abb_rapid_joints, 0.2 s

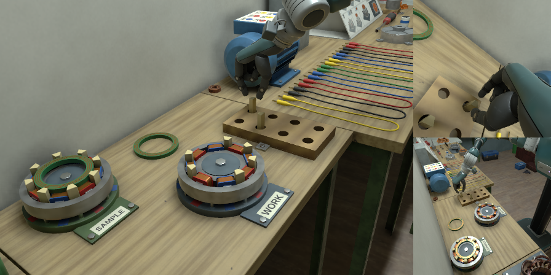R joints 107 60 -122 107 59 -48 62, 578 -241 72, 0 1 -100, 100 0 0, 10, tips 15 29 124, 15 65 126, 6 43 74, -10 40 66, -21 39 60. Torso joints 606. Base. Camera 180 420 418, 54 -66 -51, -79 -60 -6
MoveAbsJ [106.8,60.2,-121.6,107.1,59.1,-48.1,61.9], vmax, fine, tool0;
g_MoveTo 10.4;
Set_thumb [15.1,28.6,124.2];
Set_index [15.1,65.1,125.7];
Set_middle [6.4,43.0,74.1];
Set_ring [-10.1,40.5,65.9];
Set_little [-21.1,39.5,59.7];
Set_torso [606.0];
Set_base [0.0,0.0,0.0];

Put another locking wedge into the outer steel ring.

MoveAbsJ [105.3,59.9,-121.6,106.7,57.6,-47.3,63.0], vmax, fine, tool0;
g_MoveTo 3.8;
Set_thumb [15.0,32.9,124.2];
Set_index [16.1,59.1,125.7];
Set_middle [6.3,43.1,74.3];
Set_ring [-10.4,40.5,65.1];
Set_little [-20.7,39.5,59.8];
Set_base [0.1,-0.1,0.0];
